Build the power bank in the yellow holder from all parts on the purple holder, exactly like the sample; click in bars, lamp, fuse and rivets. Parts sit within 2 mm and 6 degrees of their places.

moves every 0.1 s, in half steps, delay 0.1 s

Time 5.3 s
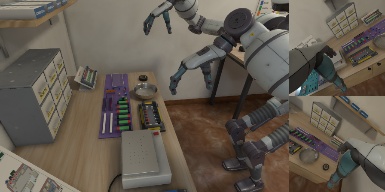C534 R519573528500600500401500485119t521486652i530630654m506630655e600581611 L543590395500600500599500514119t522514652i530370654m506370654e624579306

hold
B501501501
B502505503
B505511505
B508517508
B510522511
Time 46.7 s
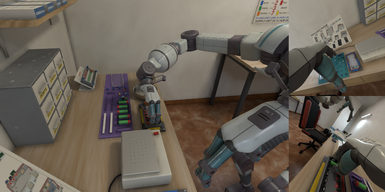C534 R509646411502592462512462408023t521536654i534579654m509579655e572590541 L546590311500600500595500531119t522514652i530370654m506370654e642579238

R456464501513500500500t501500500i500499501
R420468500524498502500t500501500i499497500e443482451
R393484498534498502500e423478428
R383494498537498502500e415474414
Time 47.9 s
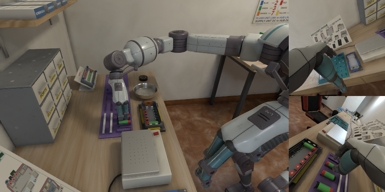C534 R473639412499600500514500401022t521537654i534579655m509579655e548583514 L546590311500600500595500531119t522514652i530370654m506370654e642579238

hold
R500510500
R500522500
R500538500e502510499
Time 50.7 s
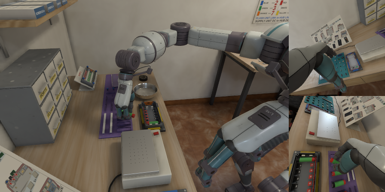C534 R480638413511597522456525414013t521542653i534575655m509575655e549572516 L546589311500600500595500532119t522514652i530370654m506370654e642579238

R525496504513582488500
R529496506507584490500
R532504509504584492500
R529502508502584496500e506488508
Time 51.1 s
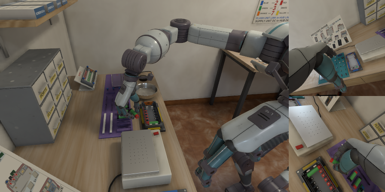C534 R487638413533593518419538455013t521542653i534575655m509575655e548568515 L546590311500600500595500531119t522514652i530370654m506370654e642579238

R530500507500584497500
R533498508500584500500
R536500508501584502500
R536502508501584502500e502492503
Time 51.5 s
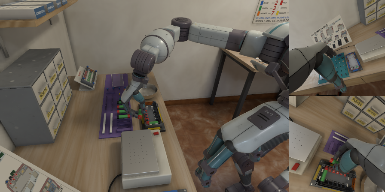C534 R494638414539592493409539516013t521542653i534576655m509575655e551567518 L546590311500600500595500531119t522514652i530370654m506370654e643579238

R536502508501584502500
R538502507503584500500
R538500504503584500500e491498484
R538502504506584501500e487494480
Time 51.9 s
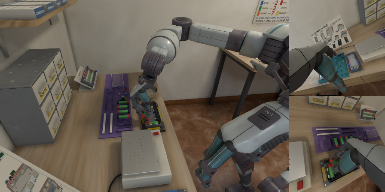C534 R500638415528592474430538560013t521542653i534576655m509575655e551567519 L546590311500600500595500532119t522514652i530370654m506370654e642579238

R537504502506580501500
R534508502506572498500
R524512499505552496500
R514516499503532498500
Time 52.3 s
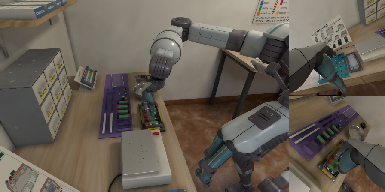C534 R507639416509593466473536590013t521542653i534576655m509575655e549567516 L546590311500600500595500532119t522514652i530370654m506370654e642579238

R506512498502514499500
R503504500
hold
hold
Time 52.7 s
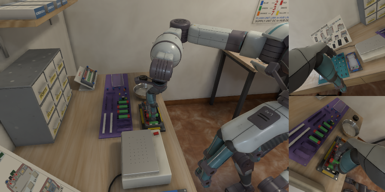C534 R509641416505594466487534593013t521542653i534576655m509575655e548568514 L546590311500600500595500532119t522514652i530370654m506370654e642579238

hold
R498508501
R498516501
R498520504e499504498
R498520504502498499500e498500497
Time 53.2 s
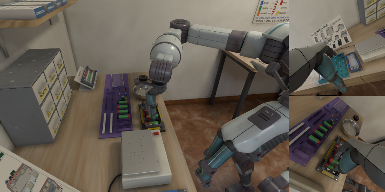C534 R508644416505594466487534593013t521542653i534576655m509575655e548569514 L546590311500600500595500532119t522514652i530370654m506370654e642579238

hold
hold
R500500500
hold
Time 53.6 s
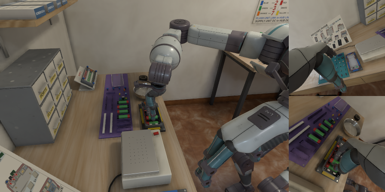C534 R508645417506594467486534593013t521542653i534576655m509575655e548569514 L546590311500600500595500532119t522514652i530370654m506370654e642580238

Rt501511497
R500504500
R500508500
R500510500
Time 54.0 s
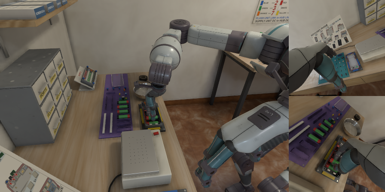C534 R508646417506594467486534593013t521542653i534575655m509575655e548569514 L546590311500600500595500532119t522514652i530370654m506370654e642580238

R500510500
R500510500
R500500500
hold
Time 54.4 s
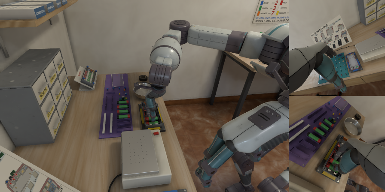C534 R508647416506594466486534593013t521541653i533575655m509575654e548570514 L546589311500600500595500532119t522514652i530370654m506370654e642580238

hold
hold
hold
hold
Rt501510497m500495498
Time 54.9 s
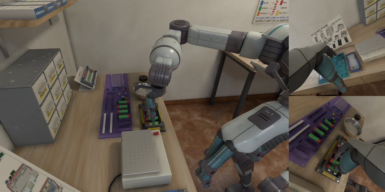C534 R508647417506594467486534593013t521541653i533575655m509575654e548570514 L546590311500600500595500532119t522514652i530370654m506370654e642580238

Rt500504499i500498499m500498499
Rt500499500i500501500m500501500
hold
Ri500501500m500501500
Rt500499500i500501500m500501500
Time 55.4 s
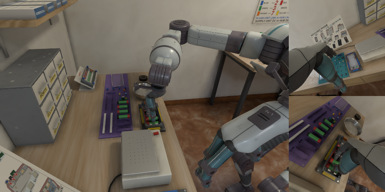C534 R508647417506594467486534593017t521540654i534576655m509577655e548570514 L546590311500600500595500532119t522514652i530370654m506370654e642580238

Rt500498500i500502500m500502500
Rt500496500i500503500m500503500
Rt500497500m500501500
Rt501499500i500501500
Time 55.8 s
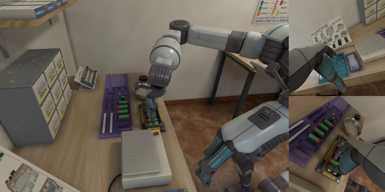C534 R508647417506594467486534593023t520537654i534579655m509579655e548570514 L546590311500600500595500532119t522514652i530370654m506370654e642580238

hold
R500486500i500499500
R498470504
R477460522506500501500
R449462546511502502500
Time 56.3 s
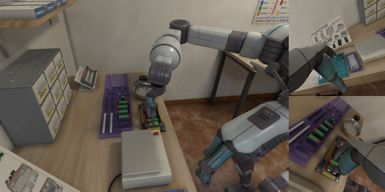C534 R508644417506594467486534593022t521537654i534579655m509579655e548569514 L546590311500600500595500532119t522514652i530370654m506370654e642580238

R423476568518502504500e502480499
R410492583522500503500e499482496
R402500589525500504500e496486491
R401504592526500505500e492496489
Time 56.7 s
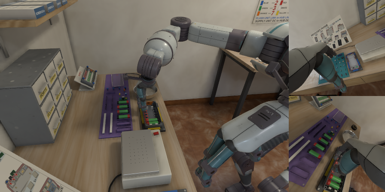C534 R494639430504597477486523596022t521537654i534579655m509579655e548565515 L546589311499600500595501531119t522514652i530370654m506370654e642579238

R404502585525500506500e490494483
R415504579524502505500
R432498559519502506500
R458508541514500505500
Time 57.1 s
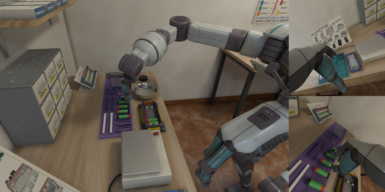C534 R474639448502600494486506599022t521537654i534579655m509579655e547564512 L546589311499600500595501532119t522514652i530370654m506370654e642578238

R477502520
hold
hold
R500500500501500502500
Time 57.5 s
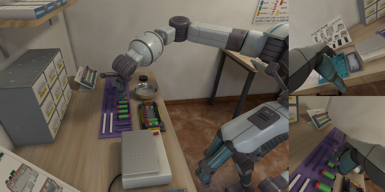C534 R468640454500600499486501599022t521537654i534579655m509579655e546565511 L546590311500600500595500531119t522514652i530370654m506370654e642579238

hold
hold
hold
R500510500
R500522500
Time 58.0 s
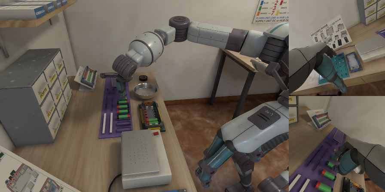C534 R468640454500600500486500599022t521537654i534579655m509579655e546565511 L546590311500600500595500532119t522514652i530370654m506370654e642579238

R498538501
R496546501
R498542501502500499500
R500528500
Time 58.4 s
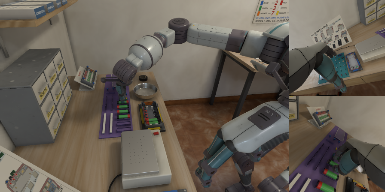C534 R467647454500600500486500599022t521537654i534579655m509579655e546568510 L546590311500600500595500532119t522514652i530370654m506370654e642579238

R500512500
R500504500
hold
hold
